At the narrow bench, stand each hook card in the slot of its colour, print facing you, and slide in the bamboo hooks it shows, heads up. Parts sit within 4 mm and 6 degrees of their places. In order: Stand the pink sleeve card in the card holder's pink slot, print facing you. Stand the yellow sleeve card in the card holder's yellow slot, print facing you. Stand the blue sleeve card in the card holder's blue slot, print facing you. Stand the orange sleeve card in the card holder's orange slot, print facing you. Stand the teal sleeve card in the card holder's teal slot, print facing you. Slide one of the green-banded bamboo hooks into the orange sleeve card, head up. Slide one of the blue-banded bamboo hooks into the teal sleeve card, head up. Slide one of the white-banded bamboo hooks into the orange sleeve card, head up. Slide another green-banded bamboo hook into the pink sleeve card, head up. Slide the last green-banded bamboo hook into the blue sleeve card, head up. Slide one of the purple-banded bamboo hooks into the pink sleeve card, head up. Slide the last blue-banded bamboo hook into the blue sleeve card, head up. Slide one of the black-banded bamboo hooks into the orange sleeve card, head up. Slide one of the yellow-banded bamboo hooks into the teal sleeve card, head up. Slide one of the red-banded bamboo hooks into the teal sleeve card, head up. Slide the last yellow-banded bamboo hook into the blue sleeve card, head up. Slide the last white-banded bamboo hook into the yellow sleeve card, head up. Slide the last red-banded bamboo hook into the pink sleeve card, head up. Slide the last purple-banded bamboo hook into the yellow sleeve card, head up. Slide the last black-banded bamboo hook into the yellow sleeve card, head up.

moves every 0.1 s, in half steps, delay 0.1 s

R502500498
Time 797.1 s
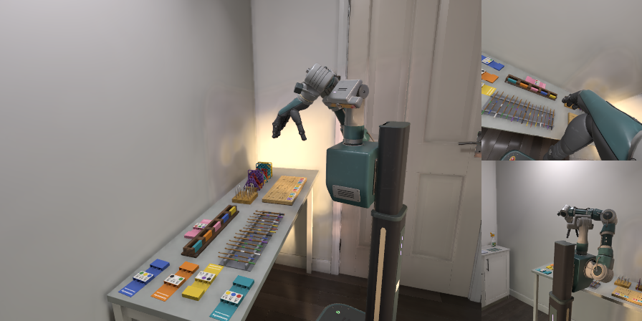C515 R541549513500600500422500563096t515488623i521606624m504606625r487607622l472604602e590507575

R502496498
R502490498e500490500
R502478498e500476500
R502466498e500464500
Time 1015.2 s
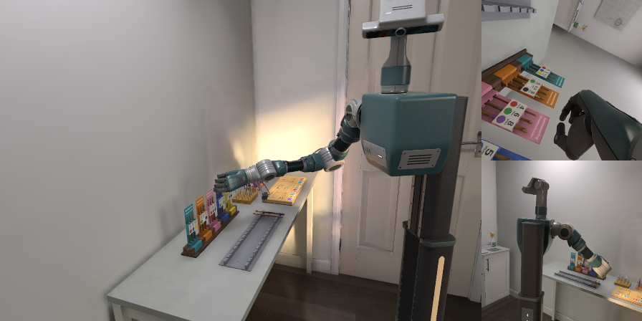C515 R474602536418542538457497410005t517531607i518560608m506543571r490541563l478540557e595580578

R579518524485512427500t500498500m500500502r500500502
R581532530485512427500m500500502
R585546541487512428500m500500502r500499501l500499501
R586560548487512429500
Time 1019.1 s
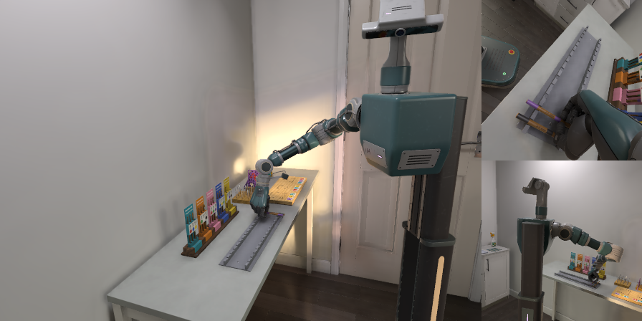C515 R520645563514594531458534416000t518535606i519554608m506544570r490541562l479540556e593560589

R465462490500498516500
R441460487501498533500
R419450488501498549500
R415438493505496561500e517480508
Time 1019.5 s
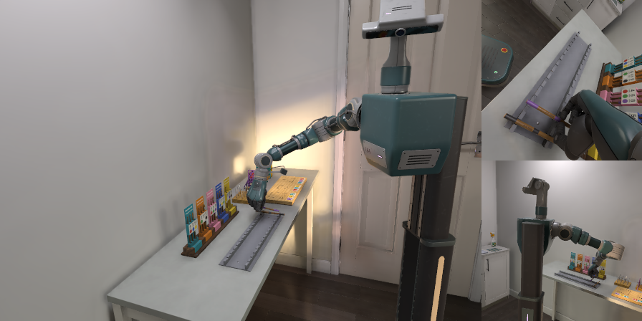C515 R508637562494595531453525415000t518535606i519554608m506544569r490541561l479540556e593557590

R425436498510496566500
R440436503513494569500
R452438506515494569500
R464442504516490567500e545504502
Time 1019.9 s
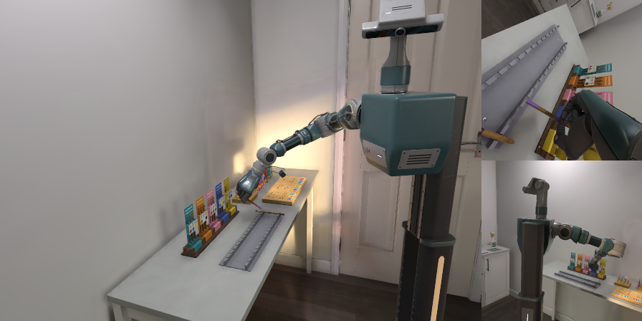C515 R493623563452580537448509415000t518535606i519554608m506544569r490541561l479540556e598551592

R472446504518488567500
R480448514520488566500
R485448523522490566500
R488448528522490566500
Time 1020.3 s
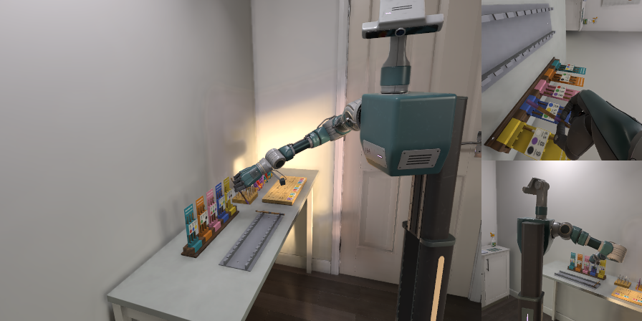C515 R487611566420545540454496412000t518535606i519554608m506544569r490541561l479540556e611564588

R489450532522490566500
R488450536521490562500
R487452540519490553500
R483462539514492538500
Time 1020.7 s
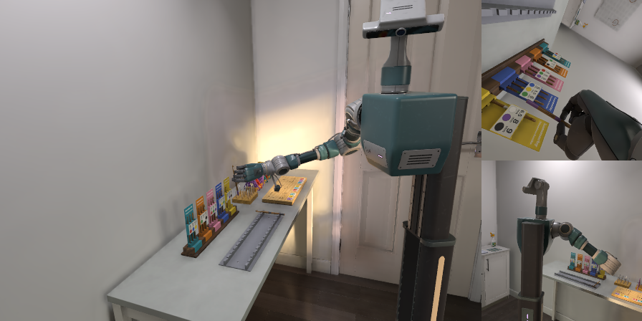C515 R484601572408507538461491408000t518535606i519554608m506544569r490541561l479540556e616577580

R479480532508496520500
R482494518
R490498506
hold
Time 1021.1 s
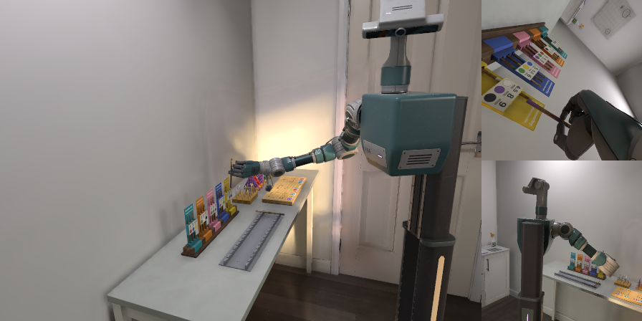C515 R480597578407494536465491407000t518535606i519554608m506544569r490541561l479540556e612578580

hold
hold
hold
R493502503502500500500
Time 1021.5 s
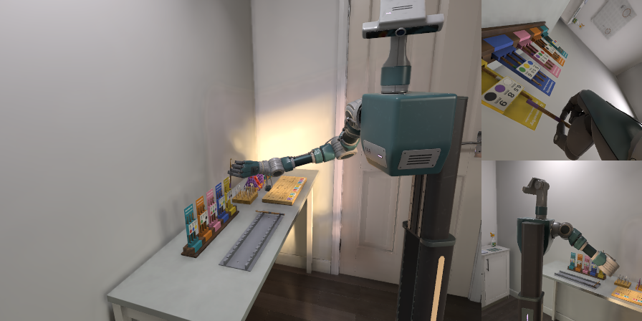C515 R480597578407494536465491407000t518535606i519554608m506544569r490541561l479540556e612578580

R484506507504500499500
R480508508
R483508504504500499500
R492510500502500498500
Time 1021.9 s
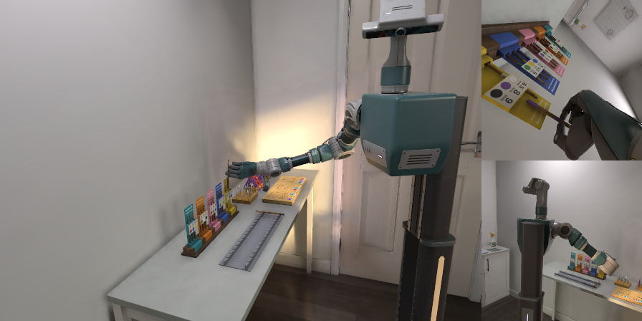C515 R476599579407493536465494407000t518535606i519554608m506544569r490541561l479540556e609578580

R498514498
R503520497
R503522497
R502514498
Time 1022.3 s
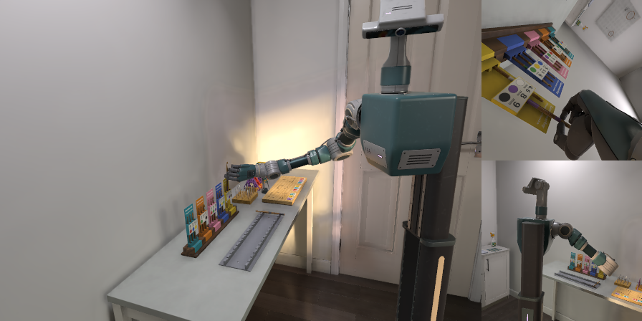C515 R476603579407494536465494407000t518535606i519554608m506544569r490541561l479540556e607579579

hold
hold
hold
R505504497
